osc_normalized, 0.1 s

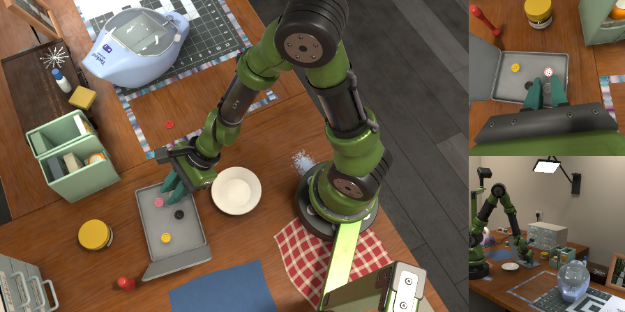R 337 99 783, 39 49 -78, 78 -63 0, 20. Camera 115 317 1649, 13 -36 -92, -95 -32 -1

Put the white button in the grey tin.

[0.001, 0.001, -0.021, 0.000, 0.000, 0.000, 0.73]
